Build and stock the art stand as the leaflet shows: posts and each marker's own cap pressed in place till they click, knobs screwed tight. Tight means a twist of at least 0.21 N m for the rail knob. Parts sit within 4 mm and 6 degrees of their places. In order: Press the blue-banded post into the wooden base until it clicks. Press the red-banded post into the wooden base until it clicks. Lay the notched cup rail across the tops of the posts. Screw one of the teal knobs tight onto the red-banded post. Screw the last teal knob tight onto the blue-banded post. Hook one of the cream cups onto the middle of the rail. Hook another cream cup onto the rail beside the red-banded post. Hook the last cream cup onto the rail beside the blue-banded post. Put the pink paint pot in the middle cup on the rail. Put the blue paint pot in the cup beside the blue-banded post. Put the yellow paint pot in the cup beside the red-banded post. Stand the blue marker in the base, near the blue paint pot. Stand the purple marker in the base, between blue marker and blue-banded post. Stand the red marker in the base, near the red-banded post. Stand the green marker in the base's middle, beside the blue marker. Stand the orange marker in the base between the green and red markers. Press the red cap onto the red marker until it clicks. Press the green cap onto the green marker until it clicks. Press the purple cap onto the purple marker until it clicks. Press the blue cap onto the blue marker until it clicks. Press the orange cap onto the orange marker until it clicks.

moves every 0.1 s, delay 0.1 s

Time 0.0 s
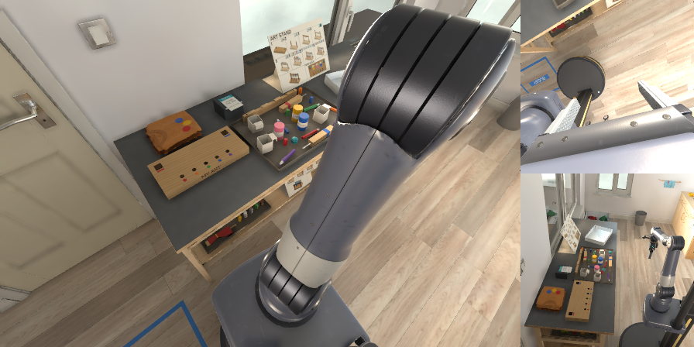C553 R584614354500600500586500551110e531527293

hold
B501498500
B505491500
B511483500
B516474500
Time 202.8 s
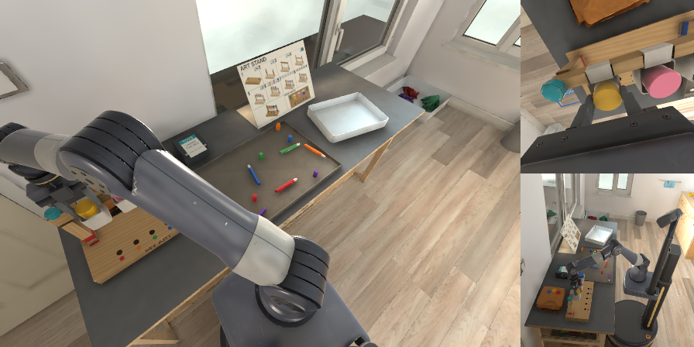C553 R379643325509599489578500562048e450559302

hold
hold
R502493500
R502484500
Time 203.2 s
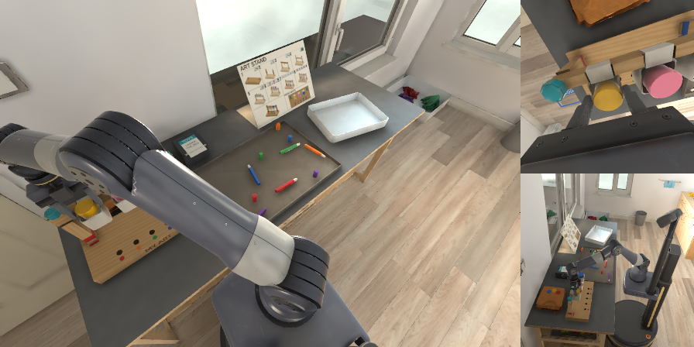C553 R379643325509599489578500562058e450560302

R503472501
R505461503
R512457507500501500479
R521461513
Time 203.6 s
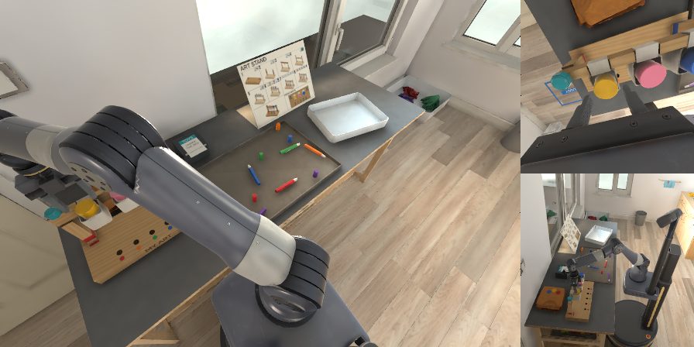C553 R380632326509599489578500562058e452556302

R533471520500501499500
R544483527500502497500
R550494531499502495500
R553504532498503494500
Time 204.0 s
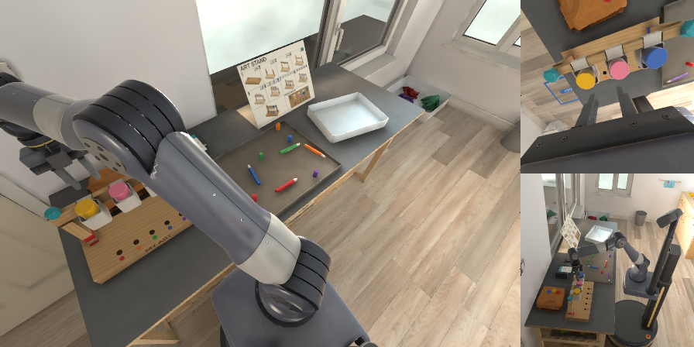C553 R393620334511599489580498560037e462548304

R554511533497503494500
R554516533496503494500
R552520532496503494500
R552523531496503494500
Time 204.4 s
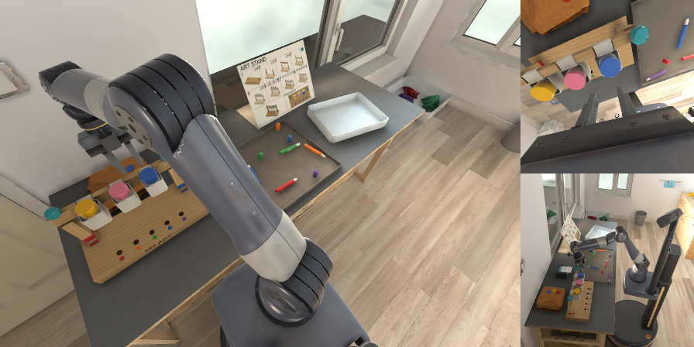C553 R415624348518597484582494557037e471544310

R550524530495503495500
R550526530495503495500
R548527529495503496500
R548529528494504496500
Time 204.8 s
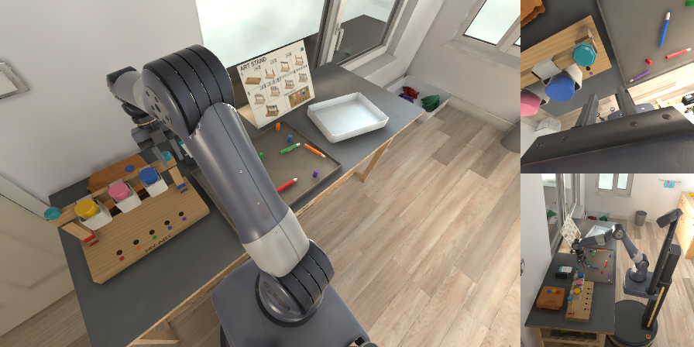C554 R437635361525594476584492554037e477546319

R548531528494504497500
R547532528493503497500
R546533528493503498500
R543533527493504498500
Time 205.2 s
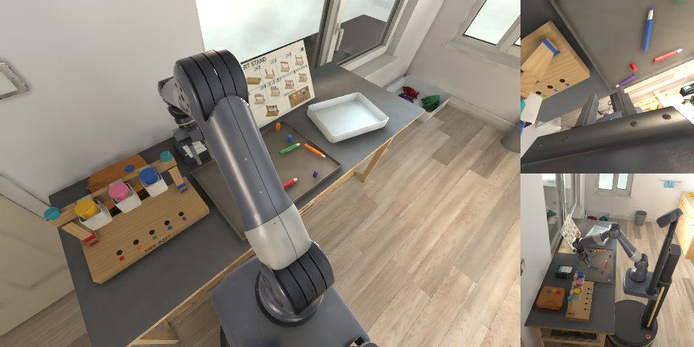C553 R458649374527589465586493550037e481553332

R544535526493504499500
R543537525494503499500
R540538524495503500500
R537538522496502500500
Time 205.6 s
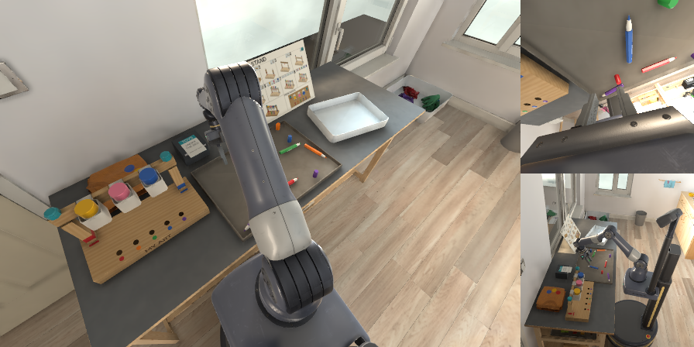C554 R476664385526585454589497545037e487566347

R532535519497502500500
R523530514
R516525509500500500500
R509519505500500500500
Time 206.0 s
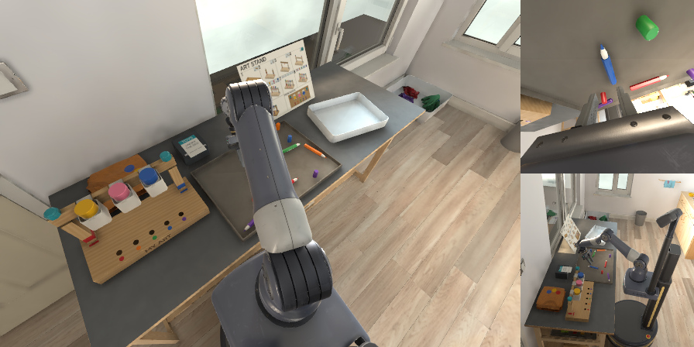C554 R490680393525582448591500543037e494581358

R504512502
hold
hold
hold
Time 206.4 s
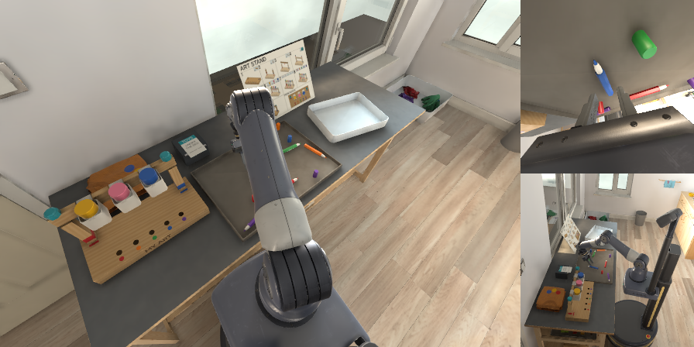C554 R492685395524582448591500542037e495585360

hold
hold
R499499499
hold
hold
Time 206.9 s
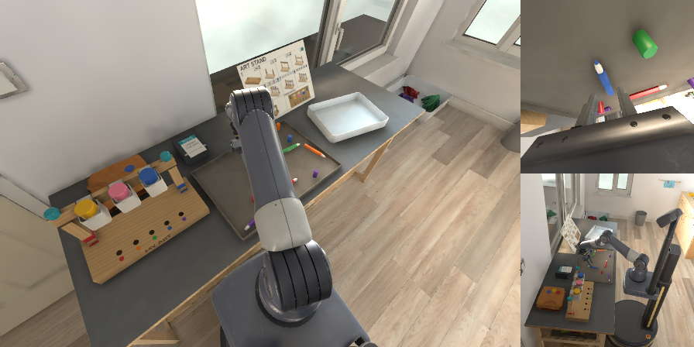C554 R492685395525582448590500543037e495585360

hold
R501510499500500500494
R501520498
R501522498
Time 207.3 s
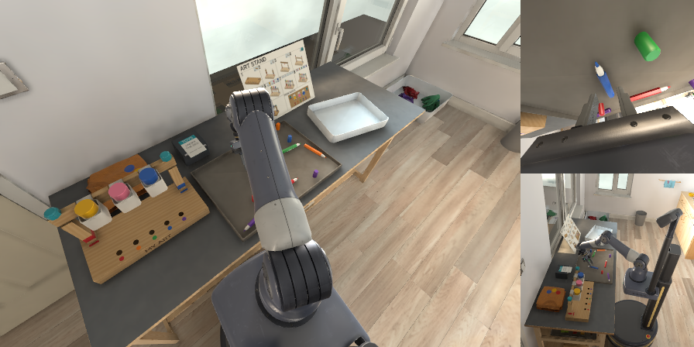C554 R492688394525582448590500543032e494586360

R500517499
R500509499
hold
R501499500
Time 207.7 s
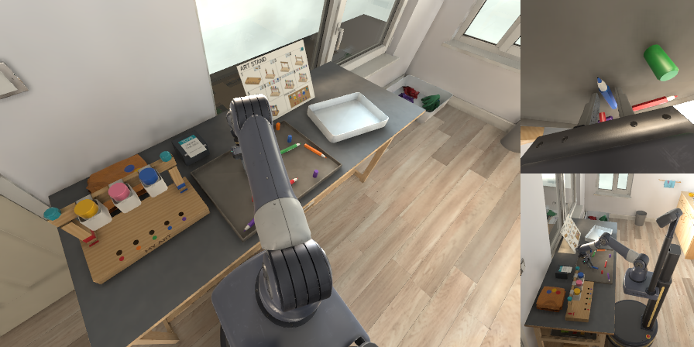C554 R492694394525582448590500543031e494592362

R501499500500500500477
hold
hold
hold
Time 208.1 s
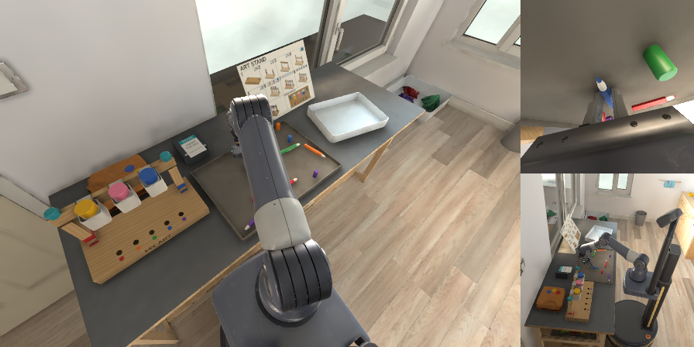C554 R492694394525582448591500543017e494592362

hold
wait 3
R500489499
R500477499
R499462496502501497500
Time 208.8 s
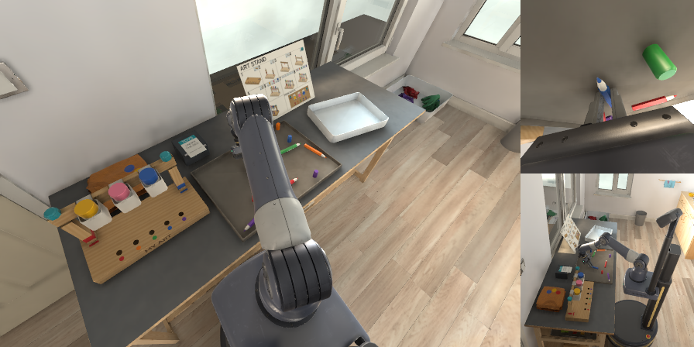C554 R492693394525582448591500543016e494591361

R497452491504502493500
R491447482509503485500
R486448473514504479500
R481455465520505475500
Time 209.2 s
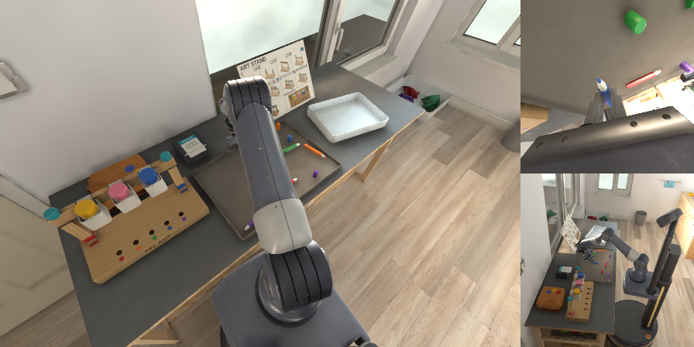C554 R490674390533582453591486539016e491574353

R477463460526506474500
R472472456530505478500
R470480456532504483500
R468486456534503488500
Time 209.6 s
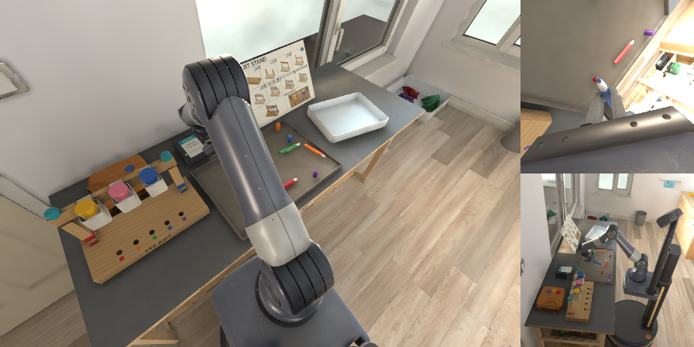C554 R480658375559578480581444519016e480555333

R466491456535501493500
R465495458534500498500
R463499459535499503500
R461503461534498509500
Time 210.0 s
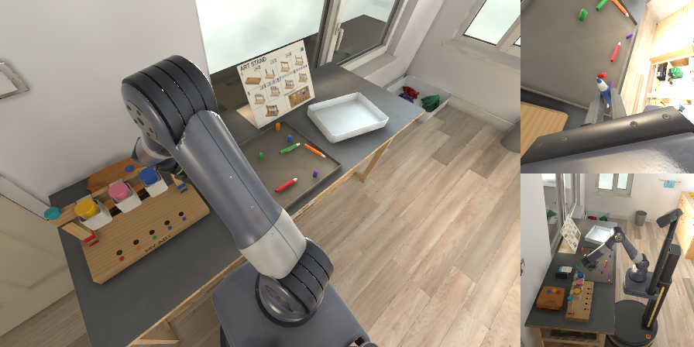C553 R465653356568571518573433485016e469547312

R459505462532497513500
R456509464530496518500
R452513466529494522500
R449516472523494522500
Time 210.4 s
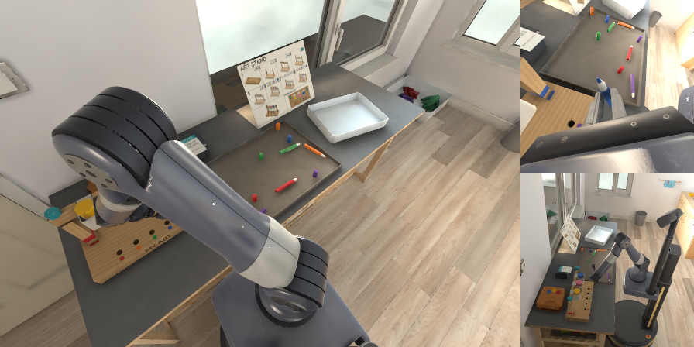C553 R446656340554563555584461462016e459547294

R450518480516495519500
R458519493510497513500
R467517504505498508500
R478512510502499504500
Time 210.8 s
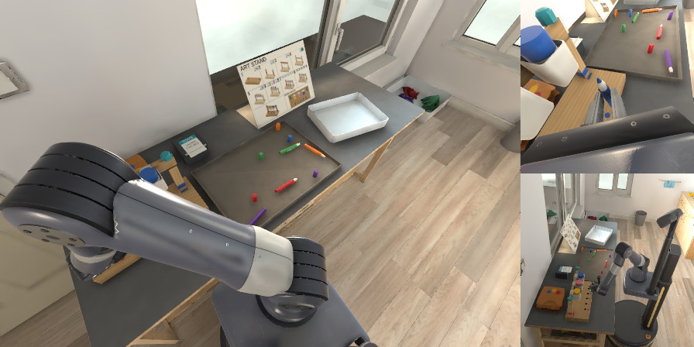C553 R425663331533557575593495463016e448556283

R487507510
R494503506500500501500
hold
R501499501
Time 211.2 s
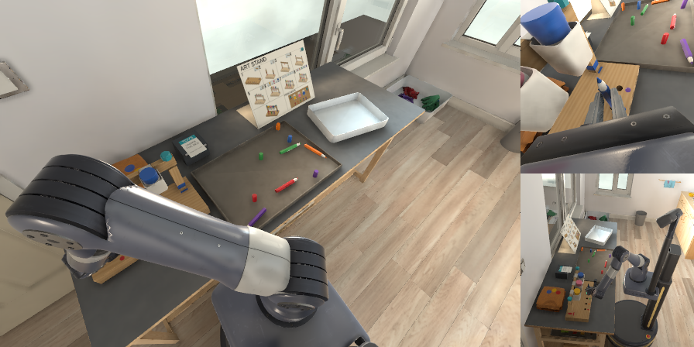C553 R418667334530557576593499463016e445561284

hold
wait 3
R502500501
hold
hold
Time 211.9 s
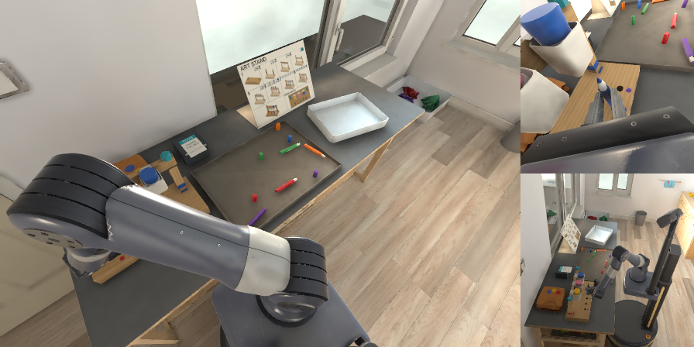C553 R418667334530557576593500463016e445561285

hold
hold
R501499500
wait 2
R501500500
R501502501499500501500
R500504501
R501504500
R501505500
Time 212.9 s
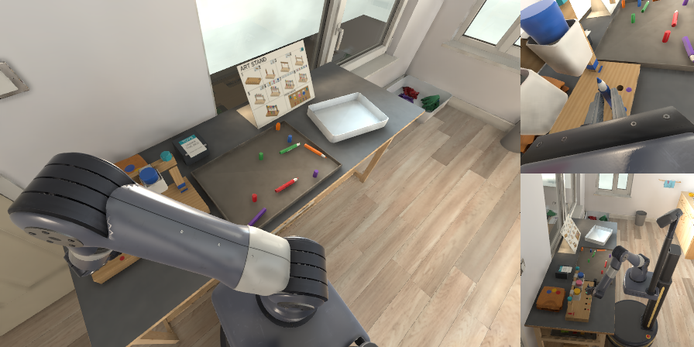C553 R418668335530558576593500463016e444561285

R501505500
R501505500
R501505500
R501505500
